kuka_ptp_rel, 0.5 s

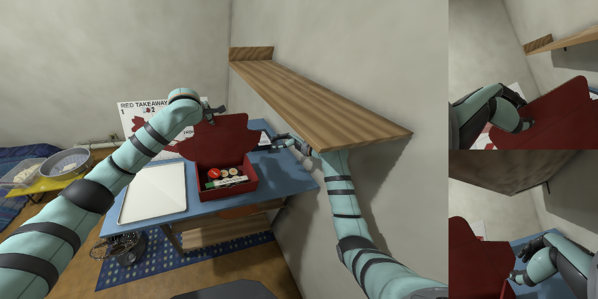R joints 23 30 20 95 90 -74 54, 570 -318 984, 28 86 -42, 95 -31 0, 26, tips 13 20 105, 18 58 106, 4 58 105. L joints 74 17 -37 85 50 -91 96, 619 -69 1089, 26 -41 -88, -97 -5 -26, 10, tips 13 -27 104, 18 -50 105, 3 -50 105. Torso joints 254. Base. Head -11 36. Camera 140 -18 1386, 72 -15 -68, -19 -98 2

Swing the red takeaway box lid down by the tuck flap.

R: GRIP(25.4)
L: PTP_REL {A1 -0.03, A2 0.02, A3 0.04, A4 0.12, A5 0.05, A6 -0.13, A7 0.05}
L: GRIP(0.0)
L: SET_thumb({thumb_x 0.2, thumb_y -4.9, thumb_z 0.1})
L: SET_index({index_x 0.0, index_y 8.5, index_z 0.3})
L: SET_middle({middle_x 0.0, middle_y 6.7, middle_z 0.2})
